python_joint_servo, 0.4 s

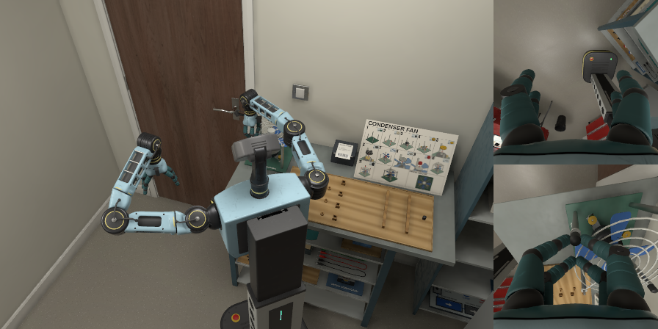R joints 98 14 -93 38 -86 99 -109, 622 -184 199, -4 -4 -100, 68 -74 1, 10, tips 19 -13 130, 19 13 131, -19 6 129, -19 -6 129. L joints 126 80 -91 121 -65 115 -43, 339 323 313, 0 0 -100, 0 -100 0, 112, tips 19 66 131, 19 -66 131, -19 -66 131, -19 66 131. Torso joints 733. Base. Camera -838 340 1457, 69 -23 -69, -35 -94 -4
right.servo_j([1.713, 0.239, -1.621, 0.659, -1.498, 1.721, -1.894])
right.gripper.move(0.010)
right.move_thumb(0.019, -0.013, 0.130)
right.move_index(0.019, 0.013, 0.131)
right.move_middle(-0.019, 0.006, 0.129)
right.move_ring(-0.019, -0.006, 0.129)
left.servo_j([2.197, 1.395, -1.593, 2.115, -1.142, 2.010, -0.755])
left.gripper.move(0.112)
left.move_thumb(0.019, 0.066, 0.131)
left.move_index(0.019, -0.066, 0.131)
left.move_middle(-0.019, -0.066, 0.131)
left.move_ring(-0.019, 0.066, 0.131)
torso.move(0.733)
base.move(0.000, 0.000, 0.000)

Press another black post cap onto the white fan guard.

right.servo_j([1.706, 0.244, -1.621, 0.667, -1.499, 1.714, -1.891])
right.gripper.move(0.000)
right.move_thumb(0.018, -0.005, 0.128)
right.move_index(0.019, 0.000, 0.126)
right.move_middle(-0.019, 0.001, 0.126)
right.move_ring(-0.019, -0.001, 0.126)
